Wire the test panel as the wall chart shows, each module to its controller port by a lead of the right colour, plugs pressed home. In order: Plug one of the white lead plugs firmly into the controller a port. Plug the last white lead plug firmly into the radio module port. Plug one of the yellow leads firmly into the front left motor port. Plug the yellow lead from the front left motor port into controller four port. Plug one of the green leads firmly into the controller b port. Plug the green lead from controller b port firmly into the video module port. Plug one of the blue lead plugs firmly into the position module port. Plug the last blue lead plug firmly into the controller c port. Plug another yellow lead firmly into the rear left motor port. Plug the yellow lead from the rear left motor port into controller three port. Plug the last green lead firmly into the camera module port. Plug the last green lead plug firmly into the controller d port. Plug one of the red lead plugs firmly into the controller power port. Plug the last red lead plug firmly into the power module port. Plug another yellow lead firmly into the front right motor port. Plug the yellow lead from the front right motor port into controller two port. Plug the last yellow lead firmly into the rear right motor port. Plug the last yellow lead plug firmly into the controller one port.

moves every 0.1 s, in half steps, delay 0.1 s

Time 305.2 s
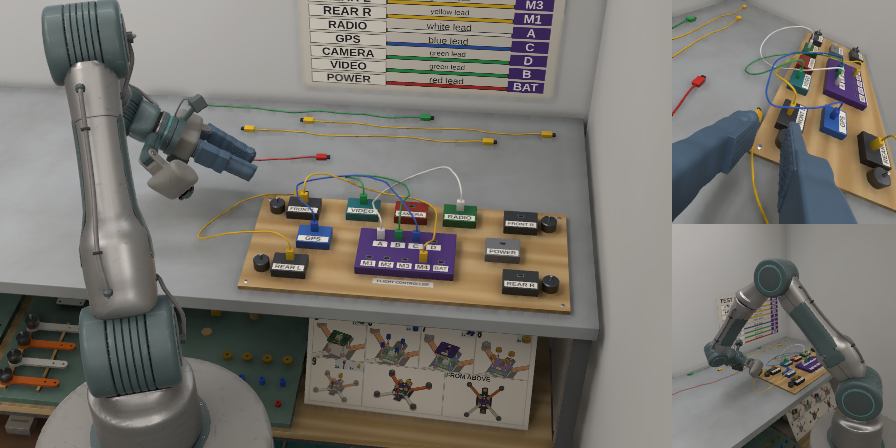C541 R457779606587548497500494400025e413675545

R500550507502482487500
R502538501502490494500
R501518498
R500504497500500500500
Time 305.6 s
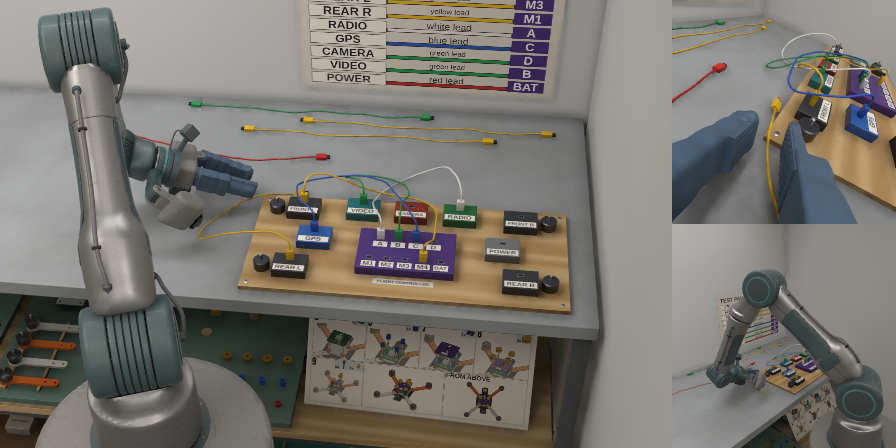C541 R457789608591540509512495401025e409682553

hold
hold
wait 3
R503498500
hold
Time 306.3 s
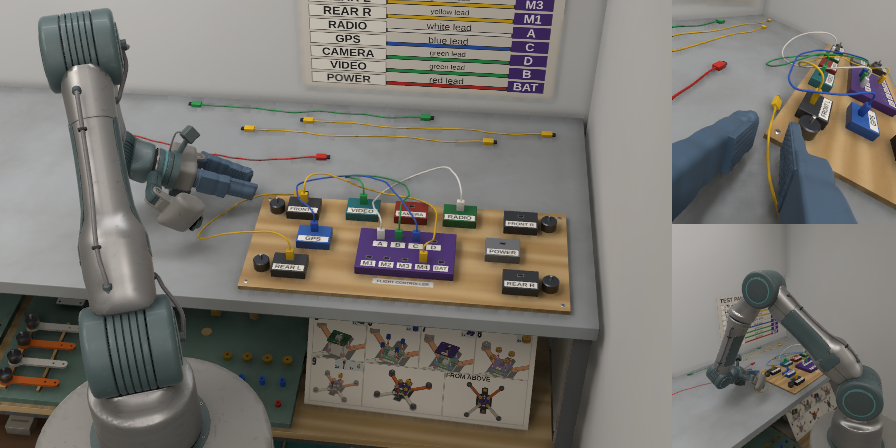C541 R457790608591540508511495401025e408683553

hold
hold
R498508499
R497518498
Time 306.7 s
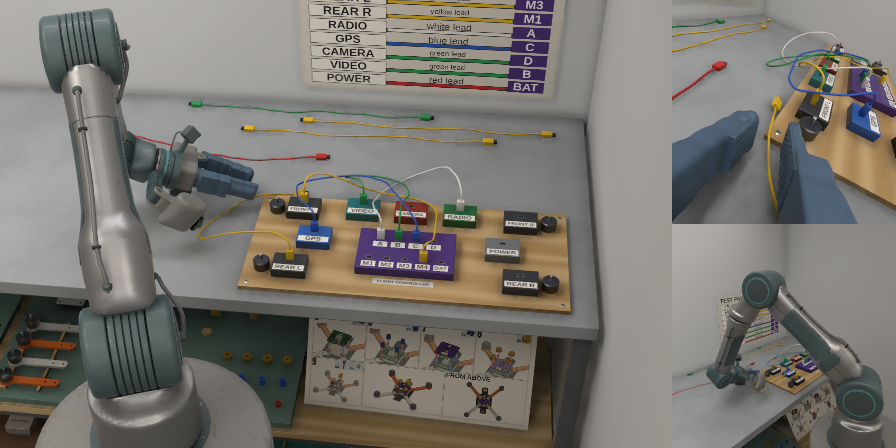C541 R457790608591540508511495401025e409683553

R497520498
R500516500
R503508510
R505504524500504500500
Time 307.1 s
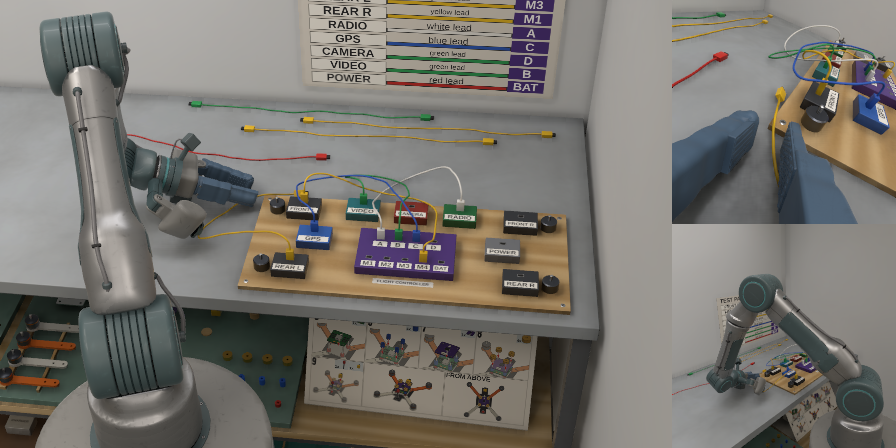C541 R457794608591540508511495401025e408686556

R507500533499508502500
R510500540500512500500
R514498541500516500500
R517498540500518500500
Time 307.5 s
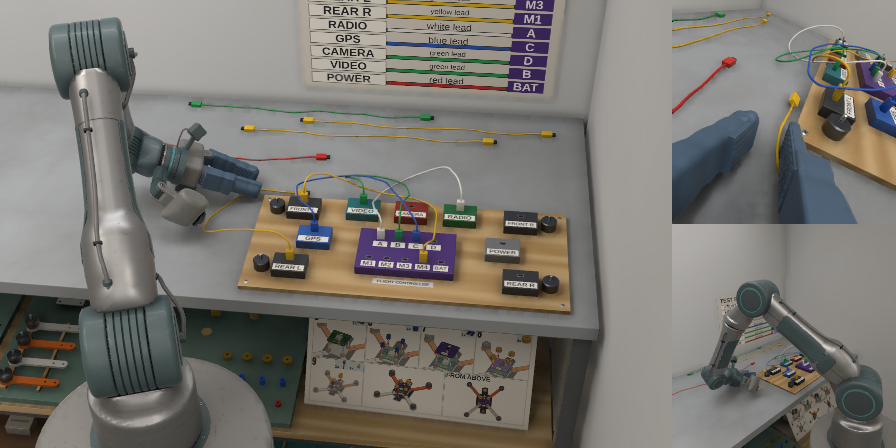C541 R459795616591540502504495400025e409690560

R526498535500516500500
R533496525500514500500
R538496513501510498500
R536496505501508498500
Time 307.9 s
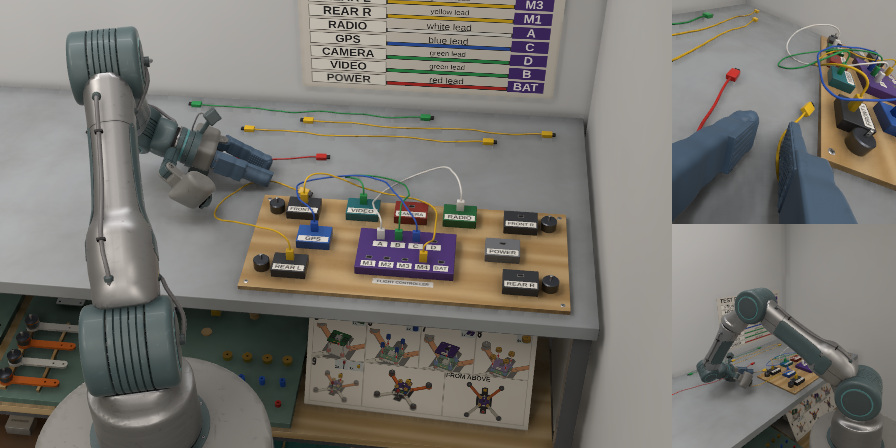C541 R464794623591541490492494400025e413697566

R521488496
R511480488500502500503
R520470477497500498503
R537468471494500495504
